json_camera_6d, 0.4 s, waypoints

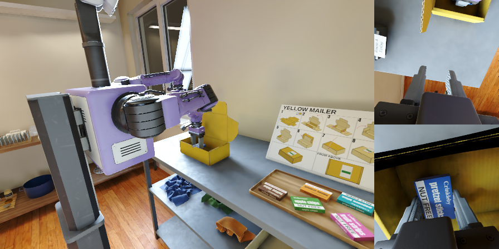R 63 128 1090, 8 96 27, 63 16 -76, 55. L -41 -111 1208, 12 97 23, -77 24 -60, 38. Base. Camera 469, -8 -96 -27
{"right": {"position": [0.063, 0.128, 1.090], "rotation": [0.770, -0.231, 0.595, 0.634, 0.164, -0.756], "gripper": 0.055}, "left": {"position": [-0.041, -0.111, 1.208], "rotation": [0.632, 0.111, -0.767, -0.766, 0.237, -0.597], "gripper": 0.038}, "base": [0.000, 0.000, 0.000]}

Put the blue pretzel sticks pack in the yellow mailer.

{"right": {"position": [0.065, 0.150, 1.095], "rotation": [0.769, -0.235, 0.594, 0.634, 0.166, -0.755], "gripper": 0.052}, "left": {"position": [-0.041, -0.111, 1.208], "rotation": [0.632, 0.111, -0.767, -0.766, 0.237, -0.597], "gripper": 0.038}, "base": [0.000, 0.000, 0.001]}
